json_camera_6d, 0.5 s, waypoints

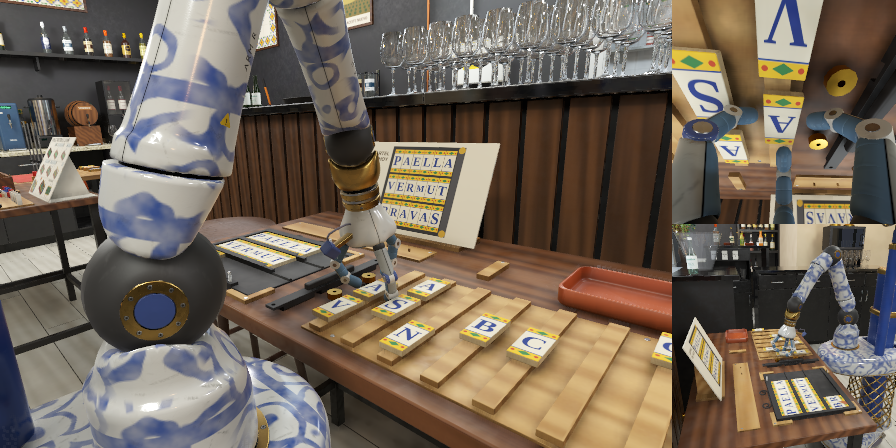R 72 100 709, 21 89 42, -32 -34 88, 50, tips 0 -41 145, 31 18 138, -20 11 132. Base. Camera 291, -4 -97 -25
{"arm": {"position": [0.072, 0.100, 0.709], "rotation": [-0.923, 0.318, -0.217, -0.325, -0.339, 0.883], "gripper": 0.050, "thumb": [0.000, -0.041, 0.145], "index": [0.031, 0.018, 0.138], "middle": [-0.020, 0.011, 0.132]}, "base": [0.000, 0.000, 0.000]}

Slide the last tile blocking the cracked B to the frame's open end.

{"arm": {"position": [0.045, 0.076, 0.704], "rotation": [-0.923, 0.318, -0.217, -0.325, -0.339, 0.883], "gripper": 0.087, "thumb": [0.000, -0.056, 0.146], "index": [0.045, 0.026, 0.147], "middle": [-0.045, 0.026, 0.146]}, "base": [0.000, 0.000, 0.000]}
